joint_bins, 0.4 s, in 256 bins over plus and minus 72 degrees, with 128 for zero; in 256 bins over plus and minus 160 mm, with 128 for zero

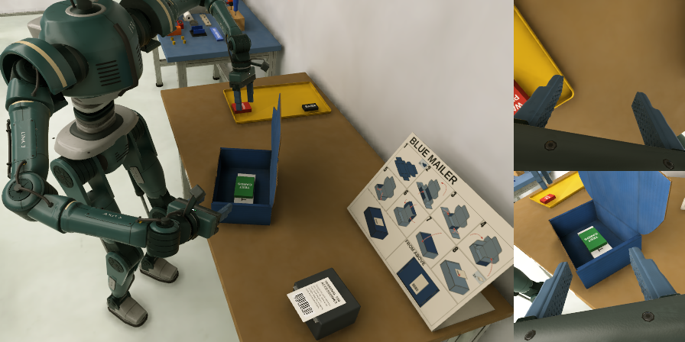R joints 56 48 -55 67 -45 78 -87, 534 -206 1046, 0 93 -37, 100 1 0, 65. L joints 45 93 -63 129 -101 61 38, 336 348 970, 19 -14 -97, -2 -99 14, 78. Torso joints 477. Base. Camera 904 -804 1763, -30 69 -66, 90 44 4

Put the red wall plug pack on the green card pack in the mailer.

128 128 128 128 128 128 128 151 132 144 115 117 138 130 153 181 129 128 128 128
